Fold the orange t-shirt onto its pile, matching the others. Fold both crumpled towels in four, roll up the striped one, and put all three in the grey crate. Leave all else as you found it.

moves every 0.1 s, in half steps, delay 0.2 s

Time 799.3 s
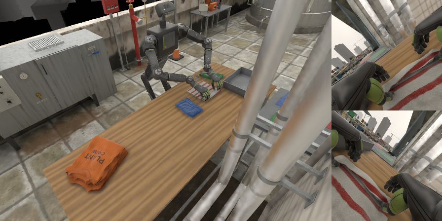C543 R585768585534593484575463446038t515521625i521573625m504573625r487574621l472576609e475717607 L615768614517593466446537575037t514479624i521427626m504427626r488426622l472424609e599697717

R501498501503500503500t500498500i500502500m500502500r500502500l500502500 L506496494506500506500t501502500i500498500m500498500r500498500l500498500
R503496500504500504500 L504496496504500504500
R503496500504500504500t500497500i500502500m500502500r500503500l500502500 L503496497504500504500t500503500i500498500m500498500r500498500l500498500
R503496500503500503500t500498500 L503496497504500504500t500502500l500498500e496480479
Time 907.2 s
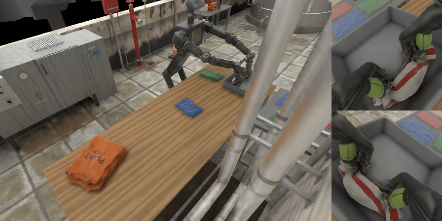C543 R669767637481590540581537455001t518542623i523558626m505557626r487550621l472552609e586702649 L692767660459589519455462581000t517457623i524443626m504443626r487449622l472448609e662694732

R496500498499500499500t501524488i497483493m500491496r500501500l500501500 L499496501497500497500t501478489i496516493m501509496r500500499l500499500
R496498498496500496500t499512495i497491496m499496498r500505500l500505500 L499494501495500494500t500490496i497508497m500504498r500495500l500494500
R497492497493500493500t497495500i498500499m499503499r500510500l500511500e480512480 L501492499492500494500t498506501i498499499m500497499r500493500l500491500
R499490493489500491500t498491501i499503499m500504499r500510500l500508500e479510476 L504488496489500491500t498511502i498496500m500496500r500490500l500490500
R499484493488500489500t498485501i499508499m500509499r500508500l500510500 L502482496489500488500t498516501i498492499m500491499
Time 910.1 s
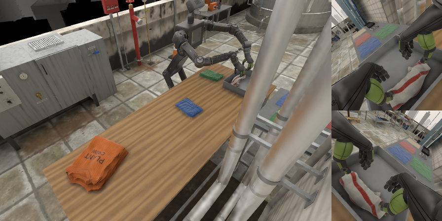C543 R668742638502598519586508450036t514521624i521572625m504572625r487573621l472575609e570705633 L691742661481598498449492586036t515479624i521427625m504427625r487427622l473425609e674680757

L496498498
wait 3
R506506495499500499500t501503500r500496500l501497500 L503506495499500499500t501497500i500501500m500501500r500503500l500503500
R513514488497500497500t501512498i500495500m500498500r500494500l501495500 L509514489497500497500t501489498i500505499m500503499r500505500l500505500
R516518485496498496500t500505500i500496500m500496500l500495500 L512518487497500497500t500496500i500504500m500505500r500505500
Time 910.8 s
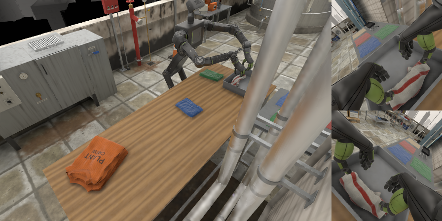C543 R668742638502598519586508450036t514521624i521572625m504572625r487573621l472575609e570705633 L691742661481598498450492586036t515479624i521427625m504427625r487427622l473425609e674680757

R516518485t500503500i500491500m500490500r500495500l500495500 L512518487497500497500t500498500i500509500r500505500l500505500
R515518487497500497500t500501501i500496500m500496500r500495500l500495500 L512518487497500497500t500500501i500503501m500504501r500505500l500505500
R513518488496502496500i500496500m500495500r500495500l500495500 L512518489496500496500t500492500i500504500m500505500r500505500l500505500
R512520489t500503500i500496500m500496500r500495500l500495500 L509518489t500497500i500505500m500505500r500505500l500505500
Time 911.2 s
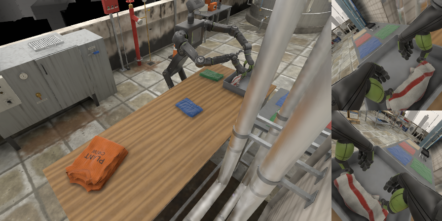C543 R673746635504598518587505450022t515528624i521565625m504566625r487566622l472568609e573705636 L694747657483598496449495586024t515473624i521435625m504432625r487434622l473431609e672684753

R509520489497500497500t500504500r500495500l500494500 L508520491497500497500t500497500m500506500r500505500l500505500
R509520489496500496500t500504500i500496500m500495500r500495500l500494500 L508520491496500496500t500497500i500505500m500505500r500505500l500505500
R508522491496500496500t500504500i500496500m500495500r500495500l500494500 L506522492i500505500m500505500r500506500l500506500
R508522491497500497500t500504500i500496500m500495500r500495500l500494500 L505522490497500497500t500497500i500505500m500506500r500506500l500506500e491514484
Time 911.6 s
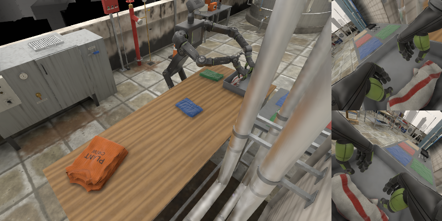C543 R676751632507599515586502450014t515532624i521561625m504561625r487560622l472561610e575706638 L697751655485599494449498586014t515468624i521440625m504439626r487440622l472438609e671687750

R506522489497500497500t500504500i500495500m500495500r500495500l500494500 L505522490495500497500t500497500i500505500m500505500r500506500l500506500e493512483
R506524489496500496500t500504500i500495500m500495500r500495500 L505524493t500497501i500505500m500506500
R506526492t500505500i500495500m500495500 L503526495497500497500t500496501i500505500m500505500l500503500
R505526493497500497500t500505500i500496500 L503526495496500496500t500495500
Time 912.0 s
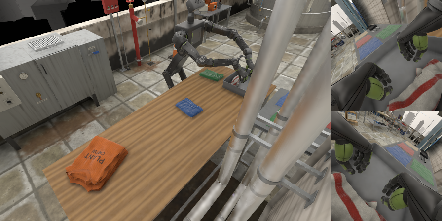C543 R679757630509599513587499450003t515537624i521555625m504555625r487553622l472554610e576707640 L699757653487599491450502586003t515464624i521446626m504446626r487448622l472445610e670690748

R503524495497500497500m500499500 L502524496t500495499m500502499
R499526499t500509497i499494498m500497499 L499526499t500490497i500506498m500502499
R494526500t502519492i499488495m501494497 L497526500t501483493i499510496m501504498
R491526502t502522490i499487494 L493526504t502481492i499511495m501504498
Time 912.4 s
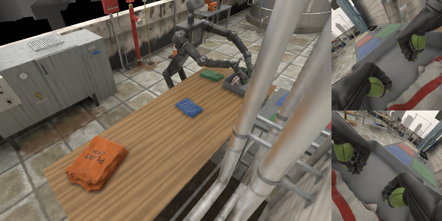C543 R681763628511599511587496450000t515541625i521552626m504551625r487551622l472552610e578708644 L701763652489599489450504586000t515460625i521449626m504450625r487449622l472447609e668694745

R488522508501500501500t502511496i499492497m500498499 L490522506501500501500t502489496i499507497m500502499
R488514511t500501499i499497499m499500500 L488514508t501498499i499503499m499500500
R488502511501500501500t500500499i499497499 L490502506503500500500t500499499i499502499
R485496510503500503500i500497499e495498491 L491496508504500502500
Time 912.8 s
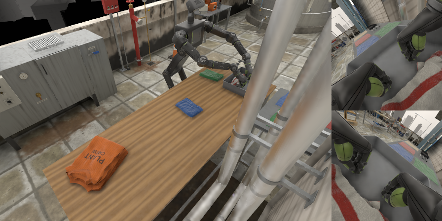C543 R680768629510599512587497450000t515544623i522551626m504549625r487551622l472552610e578710645 L700769652488599490450503586000t515456623i522449626m504451625r487449622l472447609e667696745

R487496512r500498500 L490494509m501500500
R487498509503500503500t502513496i499492497m501497499r500496500l500496500 L490496509503500503500
R487498512504500502500t503524490i498486494m501494497 L490496509503500503500
R487496512504500502500t504529486i498483492m501492496 L490498509503500503500
